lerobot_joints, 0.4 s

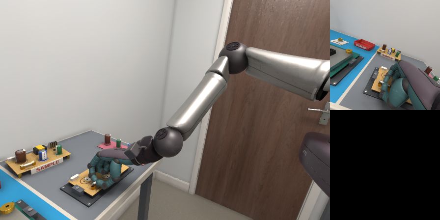R joints 35 80 49 100 9 -41 -36, 649 85 24, 32 32 -89, 94 -21 27, 0, tips 18 37 106, 19 52 108, 7 45 63, -10 43 56, -22 42 51. Torso joints 751. Camera 388 404 358, 26 -93 -26, -95 -30 12
{"j1.pos": 35.0, "j2.pos": 79.9, "j3.pos": 48.8, "j4.pos": 100.4, "j5.pos": 9.0, "j6.pos": -40.7, "j7.pos": -35.9, "grip.pos": 0, "thumb_x.pos": 18.1, "thumb_y.pos": 37.4, "thumb_z.pos": 105.8, "index_x.pos": 19.0, "index_y.pos": 52.3, "index_z.pos": 107.9, "middle_x.pos": 6.6, "middle_y.pos": 45.3, "middle_z.pos": 62.7, "ring_x.pos": -10.5, "ring_y.pos": 42.6, "ring_z.pos": 56.0, "little_x.pos": -22.0, "little_y.pos": 41.7, "little_z.pos": 51.2, "t1.pos": 751.0}

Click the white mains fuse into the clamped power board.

{"j1.pos": 33.3, "j2.pos": 78.7, "j3.pos": 46.8, "j4.pos": 100.1, "j5.pos": 11.2, "j6.pos": -41.3, "j7.pos": -37.7, "grip.pos": 0, "thumb_x.pos": 19.4, "thumb_y.pos": 50.4, "thumb_z.pos": 98.7, "index_x.pos": 22.0, "index_y.pos": 39.7, "index_z.pos": 99.7, "middle_x.pos": 6.6, "middle_y.pos": 44.6, "middle_z.pos": 62.7, "ring_x.pos": -10.7, "ring_y.pos": 42.8, "ring_z.pos": 55.6, "little_x.pos": -21.6, "little_y.pos": 41.7, "little_z.pos": 51.2, "t1.pos": 750.9}
